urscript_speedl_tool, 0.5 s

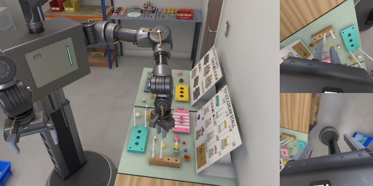R -352 583 468, 0 100 0, -94 0 -33, 110. L 88 807 707, 0 100 0, -66 0 76, 24. Base. Camera 1019, -1 62 78, 100 2 0

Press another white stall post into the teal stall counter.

speedl(in_tool([0.000, 0.000, 0.000, 0.00, 0.00, 0.00]), a=5) # right
rq_move(0) # right
speedl(in_tool([0.005, -0.011, 0.011, 0.00, 0.00, 0.01]), a=5) # left
rq_move(200) # left
set_base([0.000, 0.000, 0.000])
